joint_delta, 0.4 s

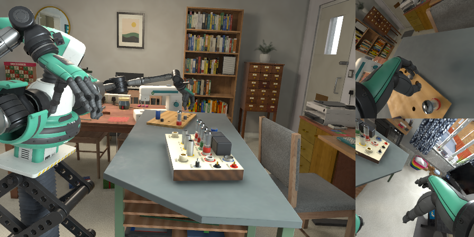R joints 137 91 -72 128 -79 103 -142, 343 -328 286, 1 0 -100, 100 0 1, 96, tips 15 -12 123, 21 106 124, 4 106 125, -13 107 122, -28 104 102. L joints 109 82 -87 73 61 -76 48, 515 665 112, 0 -1 -100, -55 -84 1, 28, tips 15 -25 124, 24 -68 125, 6 -68 125, -10 -40 66, -22 -39 60. Torso joints 198. Base. Camera 675 -904 433, -13 96 -24, 99 15 5

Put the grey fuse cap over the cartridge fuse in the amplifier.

R500500500500500500499500 L510468433330527578464499t500499500i500500500m500500500r500500500l500500499 B500500500
